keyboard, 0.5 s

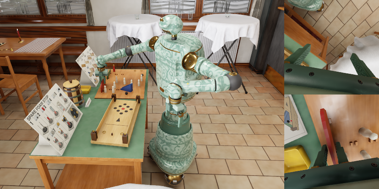R -368 870 1712, -1 100 0, 100 1 -5, 24. L 167 743 980, 0 100 0, 46 0 -89, 110. Base. Camera 942, -1 51 86, 100 2 0

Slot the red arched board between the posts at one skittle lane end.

R> d1 r12 s1 x24
